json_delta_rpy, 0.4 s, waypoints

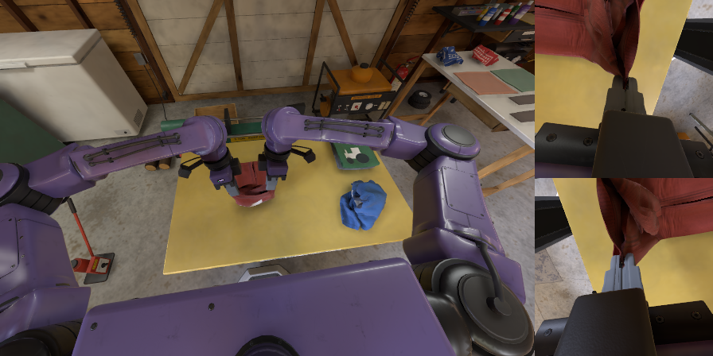R 392 -58 205, -16 13 -98, 99 -1 -16, 4. L 387 55 206, -16 -14 -98, -99 1 16, 5. Base. Head -8 58. Camera 118 -9 688, 53 -7 -85, -14 -99 0

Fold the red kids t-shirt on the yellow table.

{"right": {"position": {"x": 43.3, "y": -1.5, "z": 3.8}, "rotation": {"roll": 0.2, "pitch": 0.8, "yaw": -0.1}, "grip": 0.00}, "left": {"position": {"x": 43.4, "y": -0.3, "z": 4.4}, "rotation": {"roll": 0.1, "pitch": 1.0, "yaw": 0.0}, "grip": 0.07}}
